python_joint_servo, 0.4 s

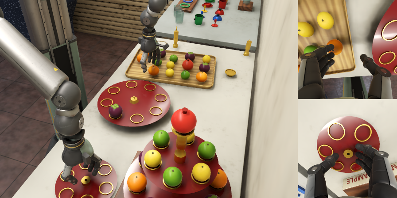R joints 78 30 -123 57 -51 11 31, 604 -332 846, 0 0 -100, -5 100 0, 43, tips 0 -32 145, 23 29 146, 0 29 146, -23 29 146. L joints 74 52 -116 121 -60 -28 -101, 338 242 885, 0 0 -100, 26 -96 1, 67, tips 0 43 145, 23 -42 147, 0 -42 146, -23 -42 147. Torso joints 888. Base. Camera 1129 -557 1585, -55 55 -63, 71 70 0
right.servo_j([1.370, 0.523, -2.153, 0.990, -0.893, 0.198, 0.537])
right.gripper.move(0.043)
right.move_thumb(0.000, -0.032, 0.145)
right.move_index(0.023, 0.029, 0.146)
right.move_middle(0.000, 0.029, 0.146)
right.move_ring(-0.023, 0.029, 0.146)
left.servo_j([1.298, 0.912, -2.032, 2.119, -1.039, -0.488, -1.763])
left.gripper.move(0.067)
left.move_thumb(0.000, 0.043, 0.145)
left.move_index(0.023, -0.042, 0.147)
left.move_middle(0.000, -0.042, 0.146)
left.move_ring(-0.023, -0.042, 0.147)
torso.move(0.888)
base.move(0.000, 0.000, 0.000)

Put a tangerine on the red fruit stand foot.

right.servo_j([1.371, 0.523, -2.153, 0.990, -0.895, 0.199, 0.537])
right.move_thumb(0.000, -0.031, 0.145)
right.move_index(0.023, 0.029, 0.147)
right.move_middle(0.000, 0.029, 0.147)
right.move_ring(-0.023, 0.029, 0.147)
left.servo_j([1.280, 1.012, -2.087, 2.102, -0.938, -0.501, -1.871])
left.gripper.move(0.068)
left.move_middle(0.000, -0.041, 0.146)
torso.move(0.887)
